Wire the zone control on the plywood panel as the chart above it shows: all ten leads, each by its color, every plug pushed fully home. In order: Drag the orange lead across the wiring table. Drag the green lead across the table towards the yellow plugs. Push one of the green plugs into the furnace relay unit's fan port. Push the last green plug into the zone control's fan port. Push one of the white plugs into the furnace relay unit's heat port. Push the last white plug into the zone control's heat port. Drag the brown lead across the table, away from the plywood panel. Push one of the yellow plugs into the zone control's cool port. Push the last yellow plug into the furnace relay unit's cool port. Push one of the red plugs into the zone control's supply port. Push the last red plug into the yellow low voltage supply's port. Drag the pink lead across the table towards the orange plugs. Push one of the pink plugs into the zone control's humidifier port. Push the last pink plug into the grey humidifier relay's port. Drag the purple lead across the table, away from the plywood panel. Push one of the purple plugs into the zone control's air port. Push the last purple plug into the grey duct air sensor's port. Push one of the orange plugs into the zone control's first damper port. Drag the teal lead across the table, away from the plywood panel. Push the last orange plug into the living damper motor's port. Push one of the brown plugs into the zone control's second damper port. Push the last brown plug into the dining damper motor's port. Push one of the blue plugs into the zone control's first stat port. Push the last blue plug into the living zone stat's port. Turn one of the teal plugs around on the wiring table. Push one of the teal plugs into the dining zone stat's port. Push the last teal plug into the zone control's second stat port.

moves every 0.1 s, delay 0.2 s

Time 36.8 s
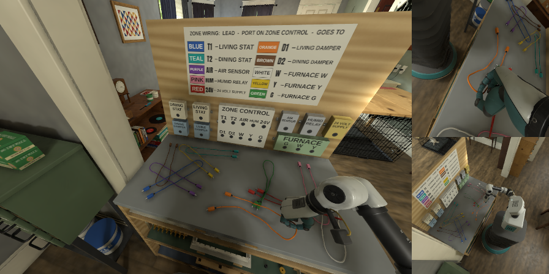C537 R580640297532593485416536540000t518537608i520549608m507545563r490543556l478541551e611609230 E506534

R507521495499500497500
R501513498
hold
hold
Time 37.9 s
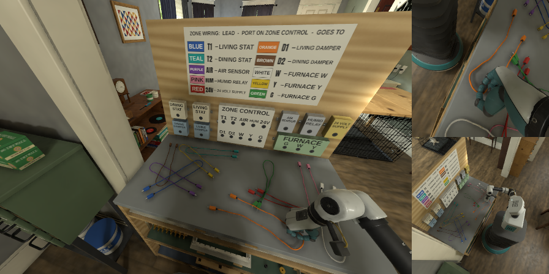C537 R587651293539590482418543539000t518537608i520549608m507545563r490543556l478541551e612609224 E506534

hold
hold
hold
Rt502519487i503486487m500500501r500500501l500500501
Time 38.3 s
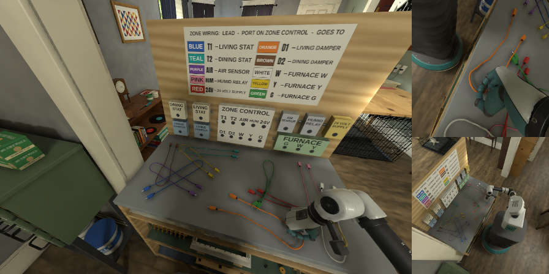C537 R587651294539590482418543539000t518537608i520549608m507545563r490543556l478541551e611609224 E506534

Rt501507494i501500495m500498503r500498503l501499503
Rt500492498i498517499m500500507r500499505l501498507
Rt499487498i497522500m499499510r500499505l500499504
R499496500t499484501i497519502r500499503l500499502
R498492501t499490502i498509501m500500504r500500502l500500502
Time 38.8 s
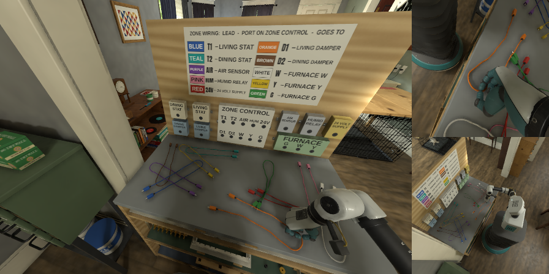C537 R587651294539590482418543539001t518535605i519559606m507544568r490542560l479540556e611609224 E506534

R497484502t500496501r500500502
R495477502r500500502
R492466503i500499500r500500502l501500501
R491461503r500500502
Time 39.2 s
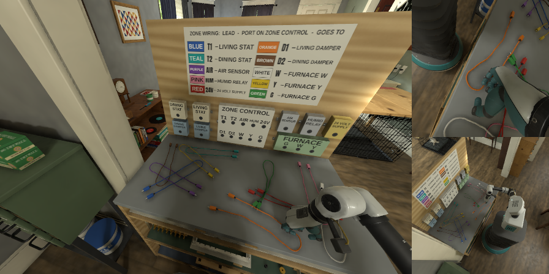C537 R586648294539590482418543539021t517522607i517572608m506543574r490541563l478540558e612608225 E506534

R493471503l500500501
R497486501r500499501
hold
hold
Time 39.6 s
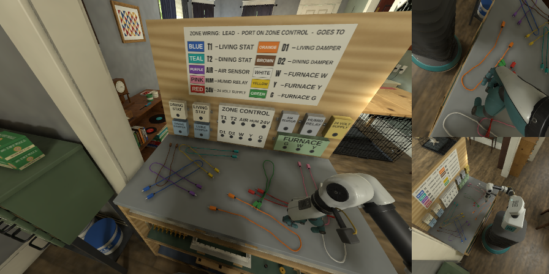C537 R584636295539590482418543539020t517522607i517571608m506544574r490541565l478540559e613606230 E506534

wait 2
R498499500
hold
Re498496497
R499499500e496493495
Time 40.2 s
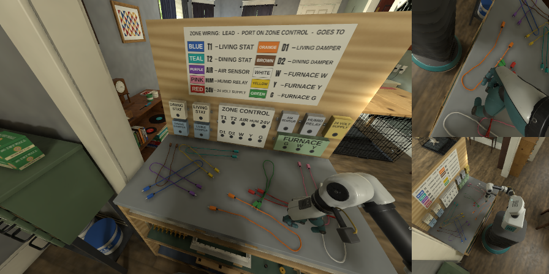C537 R584636295539590482418543539020t517522607i517571608m506544574r490540566l478540559e613606230 E506534

R499499500e494490493
Re493489492
Re492488492
Re492487492
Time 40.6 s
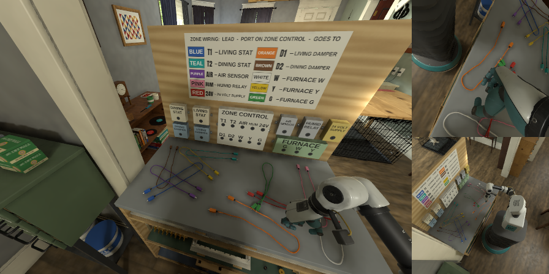C537 R584641296539590481419543539020t517522607i517571608m506544574r490540566l478540559e612610231 E506534

Re493488492
R499499500e494489494
Re496491495
R499498500
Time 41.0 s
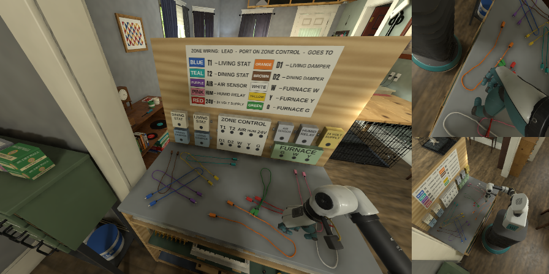C536 R585650298539590482418543539020t517522607i517571608m506544574r490540566l478540559e608614230 E506534

hold
hold
hold
hold
